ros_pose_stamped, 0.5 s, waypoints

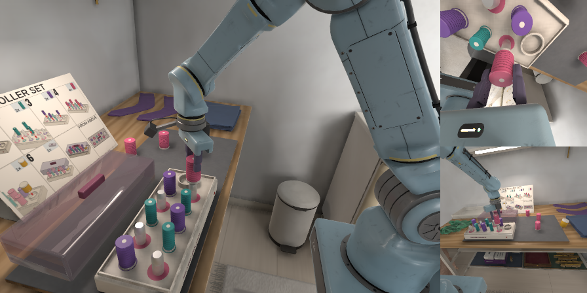R 517 -108 175, 0 0 -100, 65 -76 0, 36. Base. Camera 364 413 523, 13 -86 -50, -98 -19 7
pose: {position: {x: 0.5173, y: -0.1076, z: 0.1751}, orientation: {x: 0.939, y: 0.344, z: 0.000, w: 0.001}}
gripper: {position: 0.0363}
base: {forward: 0.0000, left: 0.0000, turn_left: 0.000}

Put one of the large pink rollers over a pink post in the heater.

pose: {position: {x: 0.5193, y: -0.1073, z: 0.1551}, orientation: {x: 0.936, y: 0.351, z: 0.001, w: -0.001}}
gripper: {position: 0.0272}
base: {forward: 0.0003, left: 0.0000, turn_left: 0.000}
